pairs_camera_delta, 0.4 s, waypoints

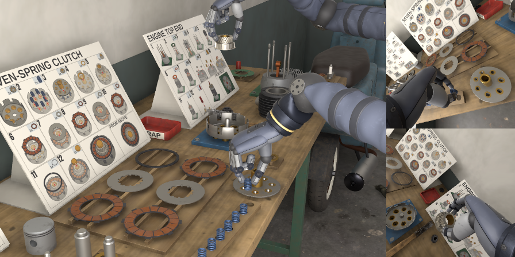R 90 -263 1366, 0 93 37, -100 0 0, 38, tips 14 20 124, 24 72 125, 5 73 125, -10 43 56, -22 42 51. L 113 101 986, 0 93 37, 97 9 -23, 3, tips 15 -34 124, 16 -60 125, 6 -44 68, -10 -40 60, -21 -40 55. Base. Camera 532, 0 -93 -37

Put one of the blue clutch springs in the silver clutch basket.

R: position x=+0 y=-1 z=+0 grip=-15 thumb thumb_x=+3 thumb_y=+29 thumb_z=-8 index index_x=-2 index_y=-14 index_z=-3 middle middle_x=+1 middle_y=-14 middle_z=-4 ring ring_x=+0 ring_y=-1 ring_z=+0 little little_x=+1 little_y=-1 little_z=+1 | L: position x=-10 y=-33 z=+16 rotation rx=+0.2 ry=+16.2 rz=+6.4 grip=-3 thumb thumb_x=+2 thumb_y=-10 thumb_z=-3 index index_x=+2 index_y=+9 index_z=-4 middle middle_x=+0 middle_y=+0 middle_z=-4 ring ring_x=+0 ring_y=-1 ring_z=-3 little little_x=+0 little_y=-1 little_z=-3
